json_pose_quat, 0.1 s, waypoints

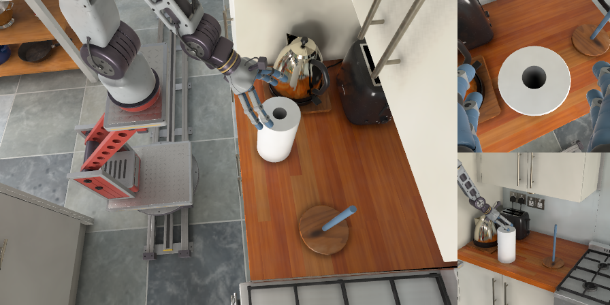R 592 -183 274, 64 -28 -72, -40 -92 0, 126, tips 19 -74 146, 18 74 147, -18 74 147, -18 -74 147. Camera 489 -616 924, -3 41 -91, 99 -8 -7
{"arm": {"position": [0.592, -0.183, 0.274], "rotation": [0.077, 0.907, -0.187, 0.369], "gripper": 0.126, "thumb": [0.019, -0.074, 0.146], "index": [0.018, 0.074, 0.147], "middle": [-0.018, 0.074, 0.147], "ring": [-0.018, -0.074, 0.147]}}

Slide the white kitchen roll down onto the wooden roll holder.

{"arm": {"position": [0.603, -0.188, 0.246], "rotation": [0.076, 0.907, -0.189, 0.369], "index": [0.018, 0.073, 0.147], "middle": [-0.018, 0.073, 0.147], "ring": [-0.018, -0.073, 0.147]}}
